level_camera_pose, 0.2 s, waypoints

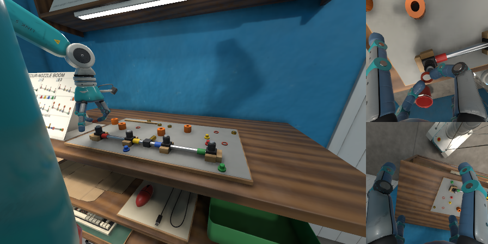R 264 -130 124, 0 100 0, -68 0 73, 126, tips 0 -73 123, 72 0 123, 0 72 123, -72 0 123. L -326 145 429, -1 100 0, 99 1 16, 16, tips 0 15 112, 87 0 116, 0 -14 111, -80 0 119. Base. Head 47 19. Camera 231, 0 33 95, 100 0 0
R566468281500600500432500573126t500500500i500500500m500500500r500500500 L418536357499600500599501516016t500500500i500500500m500500500r500500500 B500500500 E500500

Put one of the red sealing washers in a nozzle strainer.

L420536356500600500599500516001t500496498m500507496
